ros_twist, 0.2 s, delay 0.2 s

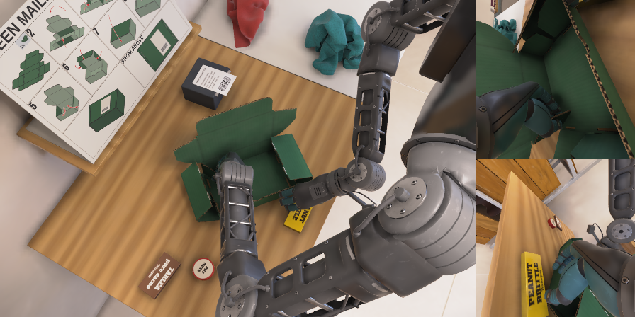R 239 92 52, 36 -12 -92, 61 78 14, 44, tips 15 17 124, 21 76 126, 4 76 125, -13 77 121. L 470 127 37, 60 22 -77, 10 93 35, 0, tips 15 -38 123, 25 -53 125, 5 -51 124, -10 -43 56. Base. Camera 161 483 1138, 23 -36 -91, -88 -47 -4

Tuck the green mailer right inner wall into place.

right_twist: {linear: {x: -0.033, y: -0.006, z: 0.012}, angular: {x: 0.09, y: -0.03, z: 0.04}}
right_gripper: {position: 0.052}
right_thumb: {thumb_x: 0.001, thumb_y: -0.031, thumb_z: 0.000}
right_index: {index_x: 0.000, index_y: 0.035, index_z: -0.001}
right_middle: {middle_x: 0.000, middle_y: 0.041, middle_z: 0.002}
right_ring: {ring_x: 0.000, ring_y: 0.039, ring_z: 0.000}
left_twist: {linear: {x: 0.000, y: 0.000, z: 0.000}, angular: {x: 0.00, y: 0.00, z: 0.00}}
left_gripper: {position: 0.000}
left_thumb: {thumb_x: 0.000, thumb_y: 0.000, thumb_z: 0.000}
left_index: {index_x: 0.000, index_y: 0.000, index_z: 0.000}
left_middle: {middle_x: 0.000, middle_y: 0.000, middle_z: 0.000}
left_ring: {ring_x: 0.000, ring_y: 0.000, ring_z: 0.000}
cmd_vel: {linear: {x: 0.000, y: 0.000}, angular: {z: 0.00}}
